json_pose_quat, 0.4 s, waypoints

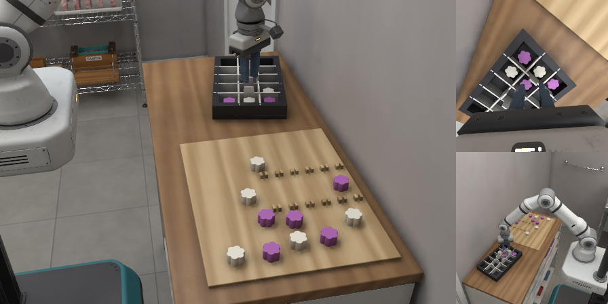R 616 133 95, 0 1 -100, -79 -61 0, 28. Base. Camera 325 -1080 723, 15 80 -57, 98 -19 -1
{"arm": {"position": [0.616, 0.133, 0.095], "rotation": [0.004, -0.897, 0.443, 0.002], "gripper": 0.028}, "base": [0.000, 0.000, 0.000]}

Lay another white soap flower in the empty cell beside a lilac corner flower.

{"arm": {"position": [0.590, -0.027, 0.102], "rotation": [-0.001, -0.962, 0.273, 0.000]}}
